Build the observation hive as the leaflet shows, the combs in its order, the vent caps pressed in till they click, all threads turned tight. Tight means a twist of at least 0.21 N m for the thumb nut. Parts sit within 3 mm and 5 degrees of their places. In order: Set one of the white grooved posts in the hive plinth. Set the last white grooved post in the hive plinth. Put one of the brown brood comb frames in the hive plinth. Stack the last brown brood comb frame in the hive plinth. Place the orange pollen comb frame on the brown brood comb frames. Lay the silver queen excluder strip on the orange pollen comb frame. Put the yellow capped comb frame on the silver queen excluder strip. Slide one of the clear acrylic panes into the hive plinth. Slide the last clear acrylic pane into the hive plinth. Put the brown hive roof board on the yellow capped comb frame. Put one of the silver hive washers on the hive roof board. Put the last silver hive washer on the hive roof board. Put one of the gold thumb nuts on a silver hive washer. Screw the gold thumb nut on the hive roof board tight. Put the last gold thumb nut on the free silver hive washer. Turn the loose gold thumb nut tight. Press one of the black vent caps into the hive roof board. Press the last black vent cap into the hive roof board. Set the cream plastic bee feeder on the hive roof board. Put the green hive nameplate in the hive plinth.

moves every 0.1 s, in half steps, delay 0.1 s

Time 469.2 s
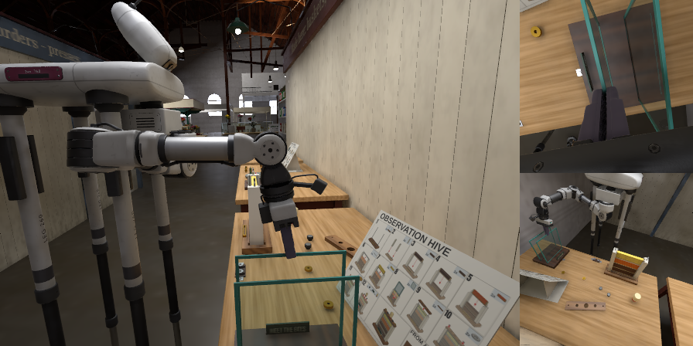C511 R515568385517599501504500400004e415510392

R491392518500494500500
R479400537500490498500
R463418567500484498500
R449438590500478498500
R442458602500474500500
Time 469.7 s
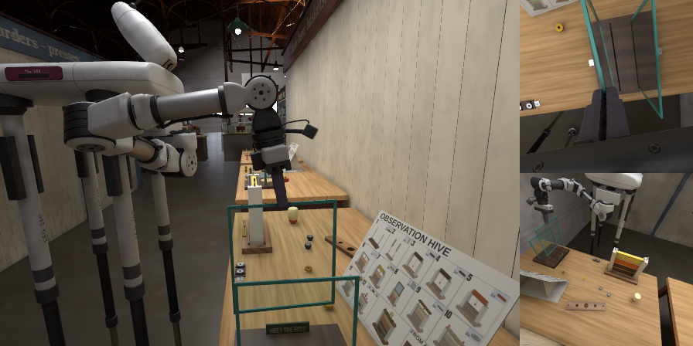C511 R509543396517598503514500401004e409500397

R440470608502472500500e456512508
R438472612502472500500e472548491
R438472612502472498500e487564481
R438472610502472498500e497550486
R438472610502472498500e498524494
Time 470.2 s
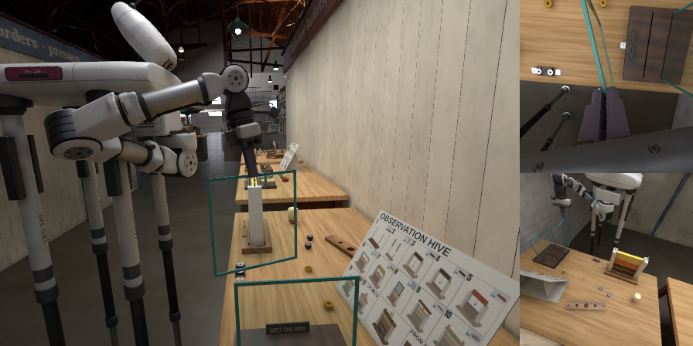C511 R493534425517598507539500408004e402509396

R440472612502470500500e506510494
R442472614502470500500e529510487
R444472616502470500500e561516476
R448472616502470500500e593510473
R452470618502470500500e607488480
